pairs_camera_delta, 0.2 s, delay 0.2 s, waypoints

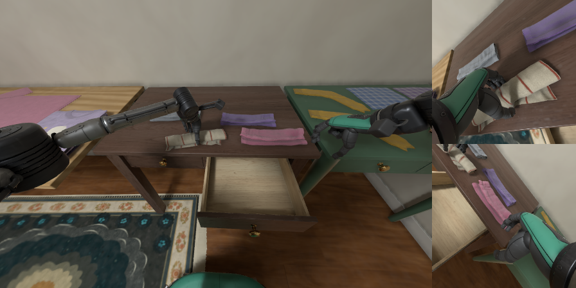R 342 8 447, 2 69 73, -36 -67 65, 56, tips 15 11 124, 24 82 125, 6 82 125, -10 40 66, -21 39 59. L -80 -36 612, 3 77 64, 16 63 -76, 64, tips 15 -7 124, 21 -86 125, 4 -86 125, -12 -87 122, -27 -82 111. Base. Head 3 32. Camera 1199, -3 -70 -71

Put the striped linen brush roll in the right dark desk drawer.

R: position x=+1 y=-3 z=-2 rotation rx=+0.0 ry=+0.4 rz=-1.5 grip=+1 thumb thumb_x=+0 thumb_y=+0 thumb_z=+0 index index_x=+0 index_y=+0 index_z=+0 middle middle_x=+0 middle_y=+0 middle_z=+0 ring ring_x=+0 ring_y=+0 ring_z=+0 little little_x=+0 little_y=+0 little_z=+0 | L: rotation rx=+0.2 ry=+0.1 rz=+0.0 grip=-15 thumb thumb_x=+0 thumb_y=-7 thumb_z=+0 index index_x=+0 index_y=+8 index_z=+0 middle middle_x=+0 middle_y=+8 middle_z=+0 ring ring_x=+0 ring_y=+8 ring_z=+0 little little_x=-1 little_y=-8 little_z=-2 | base forward=+0 left=+0 turn_left=+0.0 | head pan=-0.2 tilt=+0.1
